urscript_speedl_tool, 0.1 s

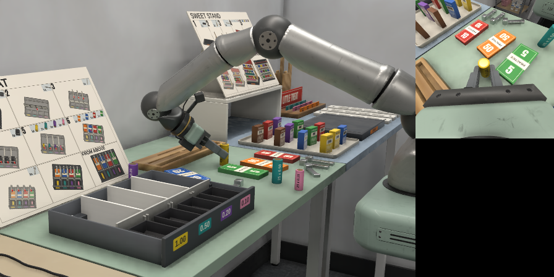R 45 380 1497, 78 59 21, 26 0 -97, 23. Base. Camera 415, 0 22 97, 100 -2 0

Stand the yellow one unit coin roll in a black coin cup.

speedl(in_tool([0.020, -0.001, -0.015, 0.00, 0.00, 0.00]), a=5)
rq_move(255)
set_base([0.000, 0.000, 0.00])
